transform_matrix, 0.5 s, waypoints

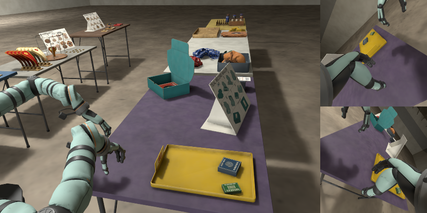R 523 -122 152, 0 0 -100, 83 56 0, 57, tips 12 5 104, 18 74 105, 4 74 105. L 528 98 153, 1 0 -100, -81 59 0, 57, tips 13 -5 104, 17 -74 105, 4 -74 105. Base. Camera 380 -836 698, 38 82 -43, 89 -45 -6
right matrix: -0.558 0.830 0.003 0.523 0.830 0.558 -0.001 -0.122 -0.002 0.002 -1.000 0.152; gripper: 0.057; thumb: 0.012 0.005 0.104; index: 0.018 0.074 0.105; middle: 0.004 0.074 0.105
left matrix: -0.588 -0.809 0.006 0.528 -0.809 0.588 0.004 0.098 -0.007 -0.003 -1.000 0.153; gripper: 0.057; thumb: 0.013 -0.005 0.104; index: 0.017 -0.074 0.105; middle: 0.004 -0.074 0.105
base: 0.000 0.000 0.000

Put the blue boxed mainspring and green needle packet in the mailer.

right matrix: -0.558 0.830 0.002 0.522 0.830 0.558 -0.002 -0.121 -0.003 0.001 -1.000 0.152; thumb: 0.012 0.004 0.104
left matrix: -0.588 -0.809 0.006 0.527 -0.809 0.588 0.003 0.099 -0.005 -0.003 -1.000 0.153; thumb: 0.013 -0.004 0.104; index: 0.018 -0.073 0.105
base: -0.008 -0.015 -0.001
